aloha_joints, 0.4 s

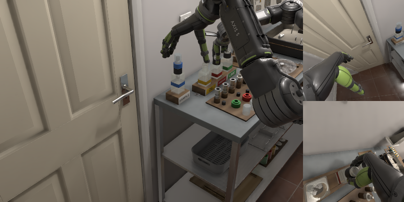R joints 101 35 -110 81 -114 89 -72, 595 -290 133, -1 0 -100, 48 -88 0, 34, tips 15 22 125, 24 70 126, 7 72 125, -10 43 55, -22 42 51. L joints 131 60 -86 91 92 -97 31, 462 339 442, 0 0 -100, -100 0 0, 96, tips 15 12 123, 21 -106 124, 4 -106 125, -13 -107 122, -28 -104 102. Torso joints 459. Base. Camera 104 1101 831, 45 -71 -54, -85 -52 -4
[2.285, 1.054, -1.500, 1.589, 1.609, -1.700, 0.542, 1.00, 0.015, 0.012, 0.123, 0.021, -0.106, 0.124, 0.004, -0.106, 0.125, -0.013, -0.107, 0.122, -0.028, -0.104, 0.102, 1.768, 0.619, -1.913, 1.414, -1.993, 1.560, -1.257, 0.35, 0.015, 0.022, 0.125, 0.024, 0.070, 0.126, 0.007, 0.072, 0.125, -0.010, 0.043, 0.055, -0.022, 0.042, 0.051, 0.459, 0.000, 0.000, 0.000]

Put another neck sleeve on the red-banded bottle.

[2.285, 1.054, -1.500, 1.589, 1.609, -1.700, 0.542, 1.00, 0.015, 0.012, 0.123, 0.021, -0.106, 0.124, 0.004, -0.106, 0.125, -0.013, -0.107, 0.122, -0.028, -0.104, 0.102, 1.768, 0.620, -1.913, 1.415, -1.993, 1.560, -1.257, 0.49, 0.015, 0.015, 0.125, 0.024, 0.079, 0.126, 0.007, 0.079, 0.125, -0.010, 0.041, 0.059, -0.022, 0.040, 0.055, 0.459, 0.000, 0.000, 0.000]
